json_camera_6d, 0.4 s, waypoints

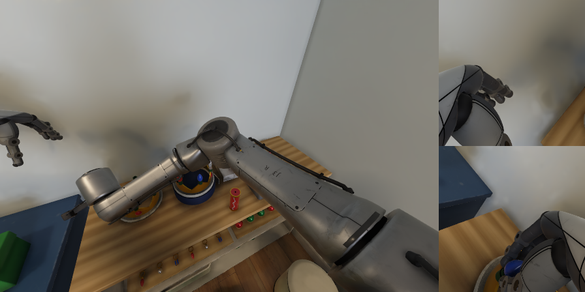R -407 222 563, 0 78 63, -73 -43 53, 10, tips 16 37 133, 26 64 135, 7 64 135, -11 46 60. L -537 5 437, 0 80 61, 12 60 -79, 104, tips 9 10 133, 25 -112 135, 6 -113 135, -11 -113 131. Base. Camera 613, 0 -79 -61
{"right": {"position": [-0.407, 0.222, 0.563], "rotation": [-0.682, 0.462, -0.567, -0.732, -0.430, 0.529], "gripper": 0.010, "thumb": [0.016, 0.037, 0.133], "index": [0.026, 0.064, 0.135], "middle": [0.007, 0.064, 0.135], "ring": [-0.011, 0.046, 0.060]}, "left": {"position": [-0.537, 0.005, 0.437], "rotation": [0.993, -0.069, 0.096, 0.118, 0.601, -0.790], "gripper": 0.104, "thumb": [0.009, 0.010, 0.133], "index": [0.025, -0.112, 0.135], "middle": [0.006, -0.113, 0.135], "ring": [-0.011, -0.113, 0.131]}, "base": [0.000, 0.000, 0.000]}

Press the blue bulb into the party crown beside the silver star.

{"right": {"position": [-0.407, 0.222, 0.563], "rotation": [-0.682, 0.462, -0.567, -0.732, -0.430, 0.528], "gripper": 0.026, "thumb": [0.015, 0.030, 0.134], "index": [0.026, 0.073, 0.135], "middle": [0.007, 0.073, 0.135], "ring": [-0.011, 0.044, 0.066]}, "left": {"position": [-0.537, 0.005, 0.437], "rotation": [0.993, -0.069, 0.096, 0.118, 0.602, -0.790], "gripper": 0.104, "thumb": [0.009, 0.010, 0.133], "index": [0.025, -0.112, 0.135], "middle": [0.006, -0.113, 0.135], "ring": [-0.011, -0.113, 0.131]}, "base": [0.000, 0.000, 0.000]}
